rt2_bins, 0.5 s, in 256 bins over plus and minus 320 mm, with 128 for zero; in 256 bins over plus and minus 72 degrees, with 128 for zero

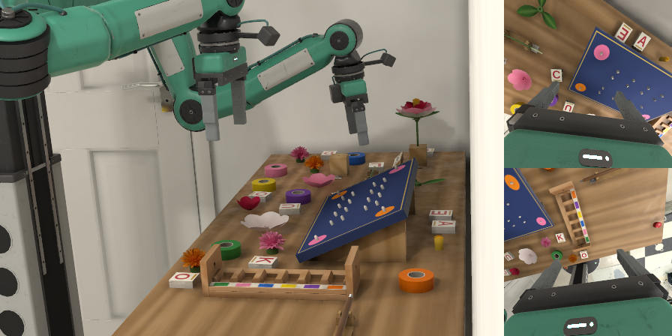R 458 -204 307, 0 0 -100, 0 -100 0, 110. L 558 287 180, 10 4 -99, 39 -92 0, 110. Base. Camera 972 -1443 578, -35 90 -25, 94 34 -8

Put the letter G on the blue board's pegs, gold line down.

0 128 128 128 128 128 128 0 122 159 135 119 114 181 0 128 128 128
